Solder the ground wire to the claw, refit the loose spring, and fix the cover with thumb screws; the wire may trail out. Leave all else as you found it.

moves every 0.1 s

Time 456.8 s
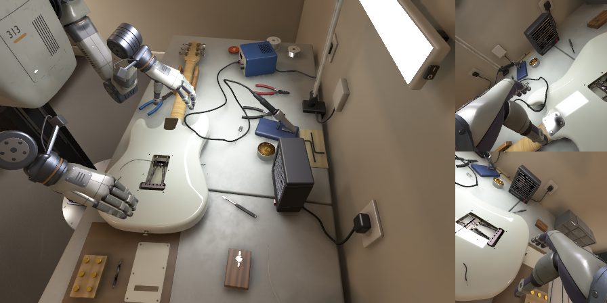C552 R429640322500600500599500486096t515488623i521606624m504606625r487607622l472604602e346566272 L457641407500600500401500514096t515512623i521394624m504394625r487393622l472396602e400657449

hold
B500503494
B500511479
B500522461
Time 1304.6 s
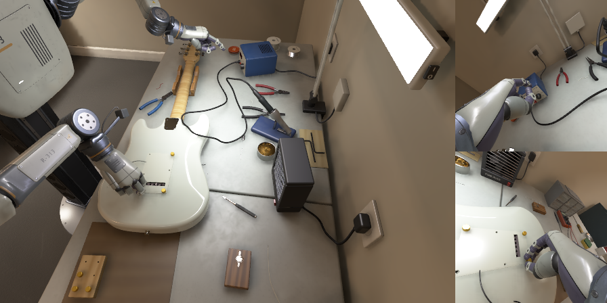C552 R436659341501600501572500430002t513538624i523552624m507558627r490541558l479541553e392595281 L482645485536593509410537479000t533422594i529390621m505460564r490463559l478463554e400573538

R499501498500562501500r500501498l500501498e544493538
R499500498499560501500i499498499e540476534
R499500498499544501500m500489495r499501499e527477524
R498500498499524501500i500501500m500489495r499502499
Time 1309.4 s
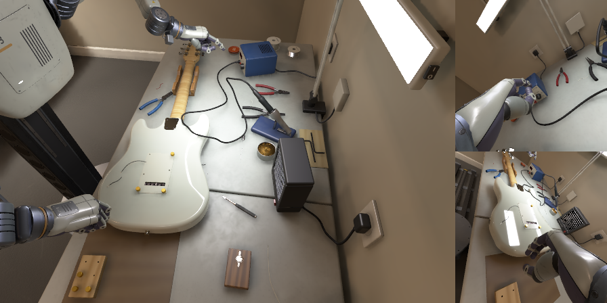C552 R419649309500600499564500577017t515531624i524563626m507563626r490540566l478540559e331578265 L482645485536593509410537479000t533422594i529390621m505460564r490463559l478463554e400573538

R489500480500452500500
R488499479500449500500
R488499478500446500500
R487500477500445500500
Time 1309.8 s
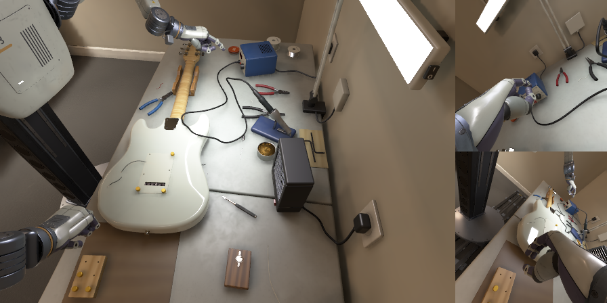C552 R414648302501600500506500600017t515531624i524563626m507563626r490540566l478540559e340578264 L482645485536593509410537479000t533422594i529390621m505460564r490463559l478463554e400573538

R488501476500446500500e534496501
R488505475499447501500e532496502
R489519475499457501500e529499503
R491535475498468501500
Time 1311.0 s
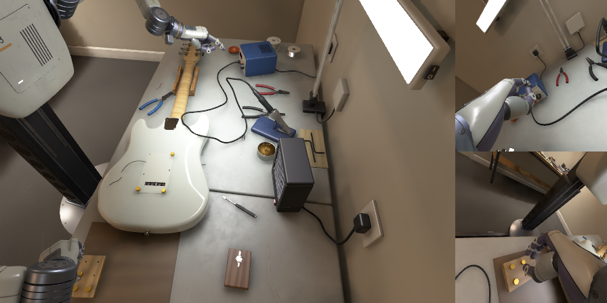C552 R408663287501600500433500574017t515531624i524563626m507563626r490540566l478540559e356580265 L482645485536593509410537479000t533422594i529390621m505460564r490463559l478463554e400573538

R500514501
R500517502
R500514501
R500510500
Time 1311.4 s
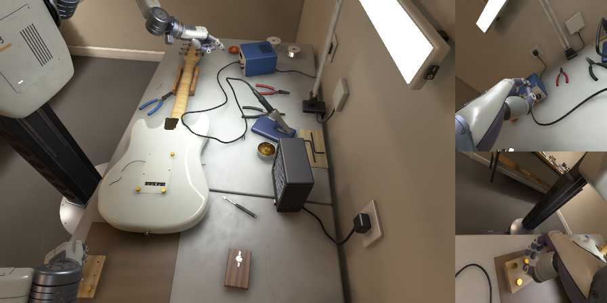C552 R408669287500600500433500574017t515531624i524563626m507563626r490540566l478540559e358582265 L482645485536593509410537479000t533422594i529390621m505460564r490463559l478463554e400573538

R500508500
R500505500
hold
hold
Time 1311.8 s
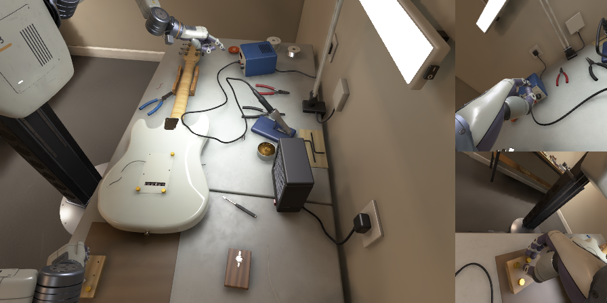C552 R408671287501600500433500574017t515531624i524563626m507563626r490540566l478540559e358583265 L482645485536593509410537479000t533422594i529390621m505460564r490463559l478463554e400573538

R500500500
hold
Rt500504501i500495500m500494500
hold
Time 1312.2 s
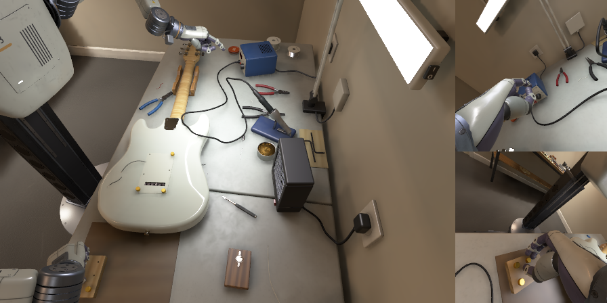C552 R408671287501600500433501574015t515531624i524562626m507561626r490540566l478540559e358583265 L482645485536593509410537479000t533422594i529390621m505460564r490463559l478463554e400573538

Rt500505500i500494500m500494500
Rt500506500i500494500m500494500
Rt500506500i500494500m500494500
Rt500502499m500498499
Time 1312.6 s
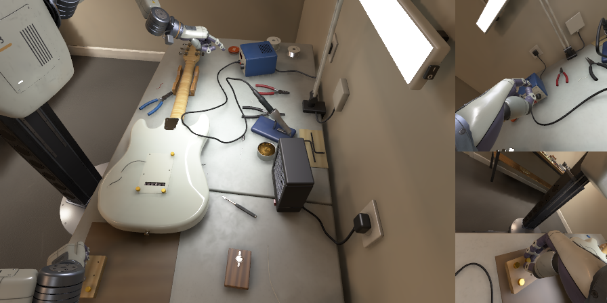C552 R408671287501600500433500574005t515535626i524555626m507555627r490540566l478540559e358583265 L482645485536593509410537479000t533422594i529390621m505460564r490463559l478463554e400573538

Rt500507497i499498498m499497497r500500499
Rt501512496i499497498m499495497r500500497l501500498
Rt501511497
Rt501509497r500500497l501500497
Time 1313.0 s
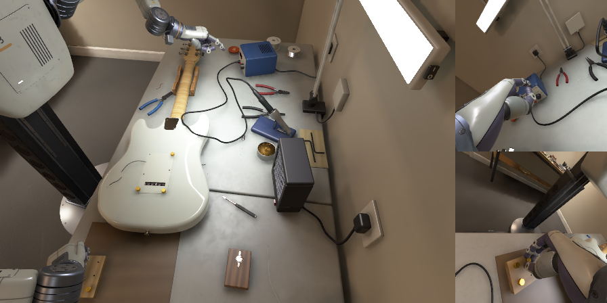C552 R408671287501600500433501574003t515537625i524555626m506555626r490540564l479540558e358583265 L482645485536593509410537479000t533422594i529390621m505460564r490463559l478463554e400573538

Ri499496498r500500497
Rr500500497l500500498
Rt500508498r500500497l500500498
hold
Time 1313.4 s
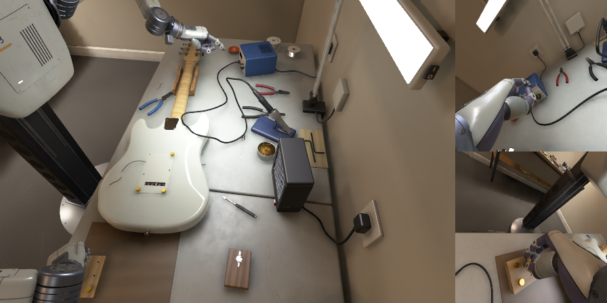C552 R408671287501600500433500574003t516537624i524555625m506555626r490540560l479540555e358583265 L482645485536593509410537479000t533422594i529390621m505460564r490463559l478463554e400573538

Ri499496499r500501497l500501498
R500499500
R500492500e499494499
R500482501500498500500r500501499l500501498
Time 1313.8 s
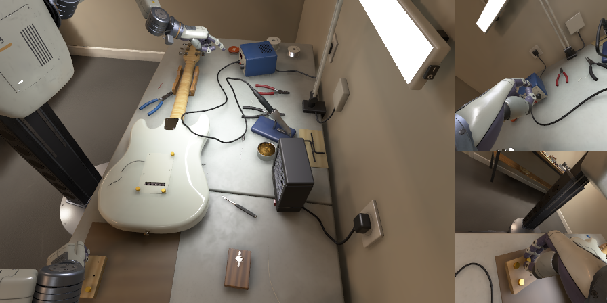C552 R408670287501600500433500574003t516537625i524555625m506555626r490541558l478541553e358583265 L482645485536593509410537479000t533422594i529390621m505460564r490463559l478463554e400573538

R500469503500493500500
R501460506500488500500
R505454512500482500500t499508497r499501499
R511453520500479501500t499509496m500494497e517482504
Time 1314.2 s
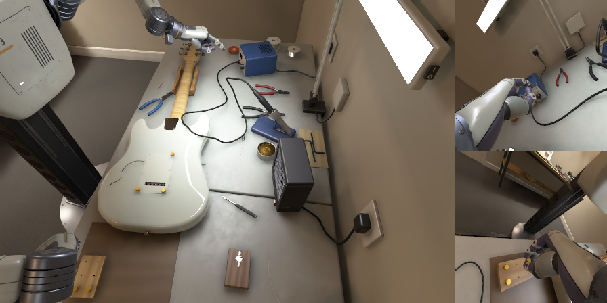C552 R409657289501600500424501564003t515537625i524555625m506555626r490542557l478542551e357578265 L482645485536593509410537479000t533422594i529390621m505460564r490463559l478463554e400573538

R520466533500477501500t499509497m500495497e535484509
R529483544500477501500t500510497i499495498m500494497r500501499e548488514
R533497550500478500500t500508498i499496499m500495498e557496520
R535500552500479500500e559498525
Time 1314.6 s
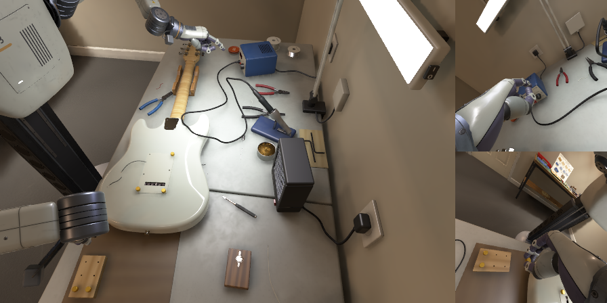C552 R418648303500600500408500539003t515536624i524554625m507555626r490543556l478542551e373574269 L482645485536593509410537479000t533422594i529390621m505460564r490463559l478463554e400573538

R535500552500480500500e557499529
R535500551500480500500e558501535
R535500551500480500500e555501539
R535500551500479500500e551502542
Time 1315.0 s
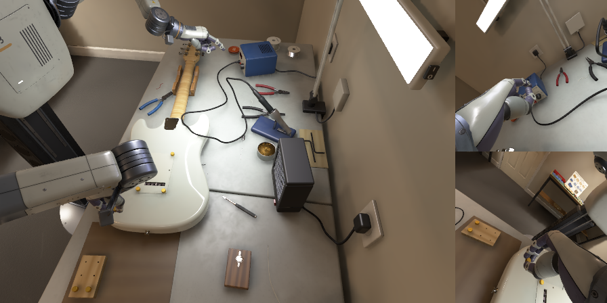C552 R432648322500600500401500514003t515536624i524554626m507555626r490543556l478542551e394573282 L482645485536593509410537479000t533422594i529390621m505460564r490463559l478463554e400573538

R534500551500479500500e548503546
R534500552500479499500e545502550
R535500551500480499500e541502553
R535501550500480499500e537504556
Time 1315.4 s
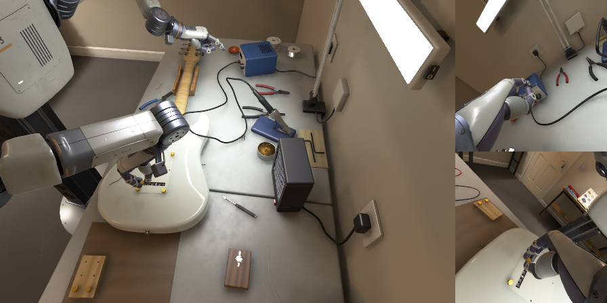C552 R445648341500600500401500487003t515536624i524554626m507555626r490543556l478542551e412574300 L482645485536593509410537479000t533422594i529390621m505460564r490463559l478463554e400573538

R532505547500481500500e531507555
R527511542500484500500
R517518529500490500500t500510497
R508521514t500511496i499496498m499494497
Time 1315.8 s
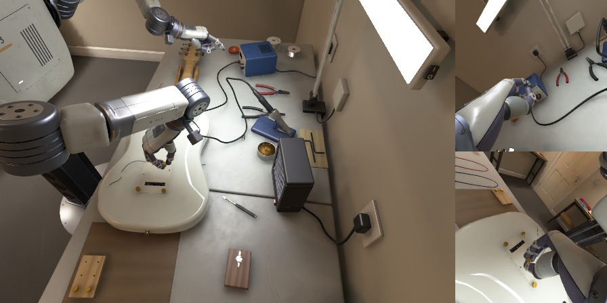C552 R456651357500600499406500467003t515536624i524554626m507555626r490543556l478542551e422578319 L482645485536593509410537479000t533422594i529390621m505460564r490463559l478463554e400573538

R501516503t500512496i498495498m499493497
R500507500t500508498i499497499m499495498
hold
Rm500495497
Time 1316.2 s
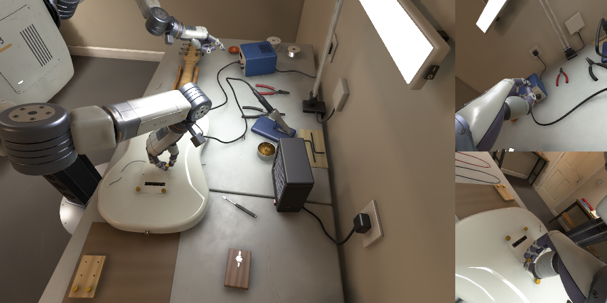C552 R456655358500600499406500466003t515537625i524555626m506555626r490543556l478542551e423581320 L482645484536593509410537479000t533422594i529390621m505460564r490463559l478463554e400573538

Ri499496498
R500501499
R500503499
R500506499
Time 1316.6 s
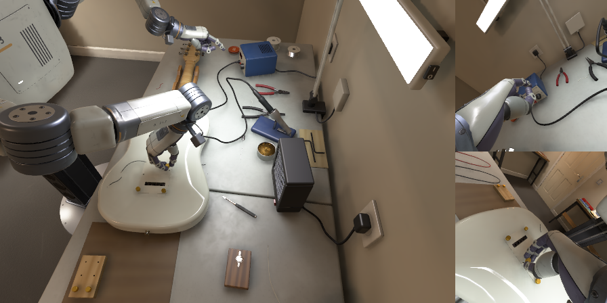C552 R456656358500600500406500466003t515536625i524555625m507555625r490543556l478542551e423581320 L482645485536593509410537479000t533422594i529390621m505460564r490463559l478463554e400573538

R501507500
R501506500
R500505500
R500504500
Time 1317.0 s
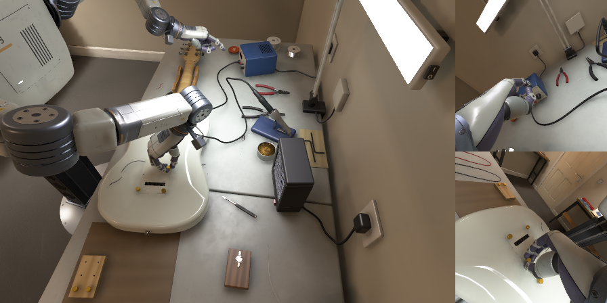C552 R456658358500600500406500466003t515536625i524555625m507555625r490543556l478542551e423583320 L482645485536593509410537479000t533422594i529390621m505460564r490463559l478463554e400573538

R499504500
R500503500
R500500500
Rt500509497
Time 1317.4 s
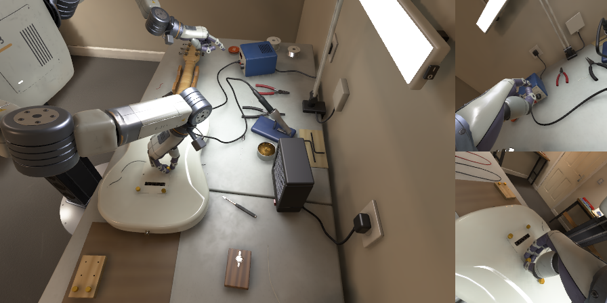C552 R456659358500600499406500466003t515536625i524555625m507555625r490543556l478542551e423583321 L482645485536593509410537479000t533422594i529390621m505460564r490463559l478463554e400573538

hold
hold
hold
hold
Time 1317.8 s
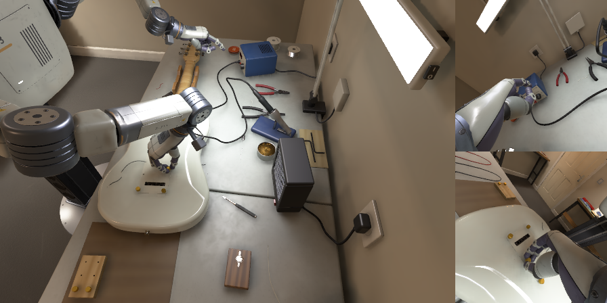C552 R456659358500600500406500466003t515537624i524555625m507555625r490543556l478542551e423583320 L482645485536593509410537479000t533422594i529390621m505460564r490463559l478463554e400573538

hold
R500501500500505500500
R500501500500523500500t499510497i499496499
R500501500501543500500e492509480
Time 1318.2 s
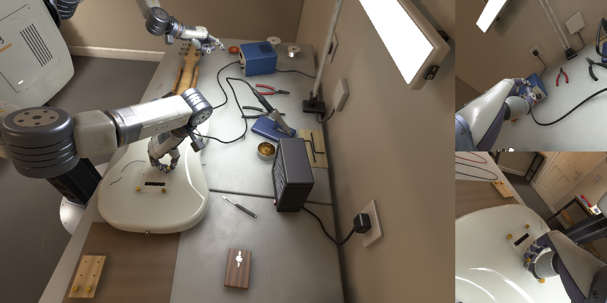C552 R456659358500600499403500475003t515537624i524555625m507555625r490543556l478542551e422584320 L482645485536593509410537479000t533422594i529390621m505460564r490463559l478463554e400573538

R500501499501557500500
R500501499501561500500t500512496i499495498m499494497e483506463
R499500500500561500500t501513495m499493497
R499500500500561500500e475500456
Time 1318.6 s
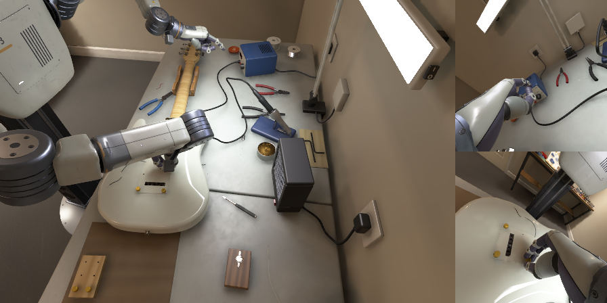C552 R456659357500600499411501546002t514537624i524554625m506555625r490543556l478542551e417587307 L482645485536593509410537479000t533422594i529390621m505460564r490463559l478463554e400573538

R499500500500562500500i498495498
R500500500501561500500e466497454
R500500500501561499500t502513496
R500500500501559499500e468484464
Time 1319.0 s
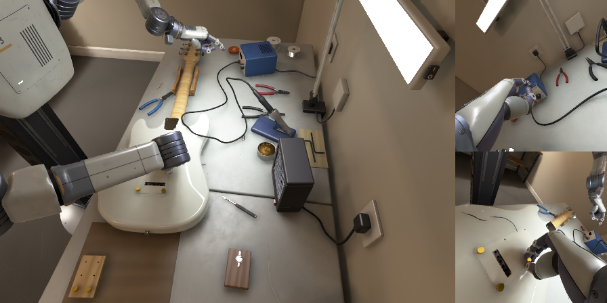C552 R456659357500600499471501596002t514537624i523554625m506554625r490543556l478542551e405586291 L482645485536593509410537479000t533422594i529390621m505460564r490463559l478463554e400573538

R500500500501555499500
R500500500501550500500t501512496
R500500501501543500500t502513496i499494498e491465493
R500500501501532500500
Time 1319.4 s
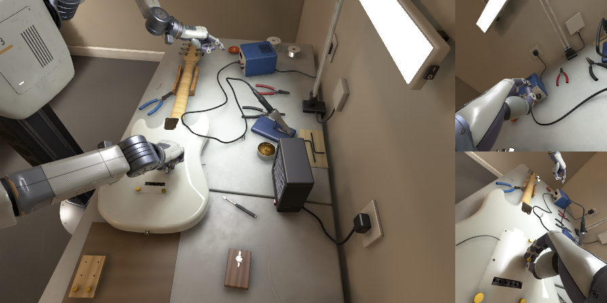C552 R456659357500600499535501594002t514537624i524555625m506555625r490543556l478542551e397576283 L482645485536593509410537479000t533422594i529390621m505460564r490463559l478463554e400573538

R500500501500522500500
R501500501500517500500t501511496e508467513
R501500501500516500500t501510497i499496499m500495498
R500500500500516500500t501509497e511464521
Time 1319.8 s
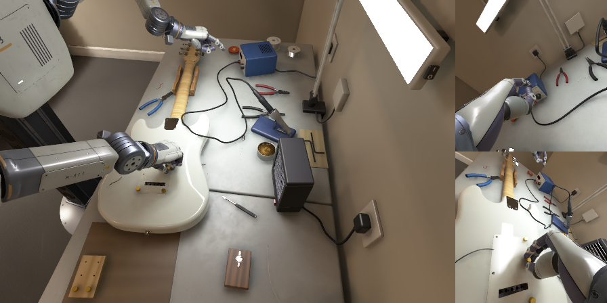C552 R456659357501600500558500581002t514537624i524554625m506554625r490543556l478542551e399563287 L482645485536593509410537479000t533422594i529390621m505460564r490463559l478463554e400573538

R499500500500515500500t502510497
R499501501500516501500
R499501501500522501500
R499501501500533501500t502511496
